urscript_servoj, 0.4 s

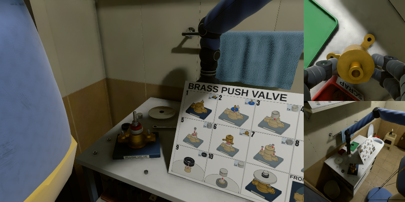R joints 87 27 -121 80 -58 3 17, 845 -197 853, 0 0 -100, -61 79 0, 58, tips 0 -40 176, 15 40 178, -15 40 178. Torso joints 877. Camera 69 -281 1276, 84 36 -42, 37 -93 -4
servoj([1.5242, 0.4636, -2.1073, 1.3902, -1.0139, 0.0486, 0.2978])
rq_move(158)
set_thumb([0.000, -0.040, 0.176])
set_index([0.015, 0.040, 0.178])
set_middle([-0.015, 0.040, 0.178])
set_torso([0.877])

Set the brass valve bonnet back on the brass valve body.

servoj([1.5423, 0.4708, -2.0983, 1.4082, -1.0324, 0.0538, 0.3046])
rq_move(182)
set_thumb([0.000, -0.016, 0.170])
set_index([0.015, 0.020, 0.174])
set_middle([-0.015, 0.020, 0.174])
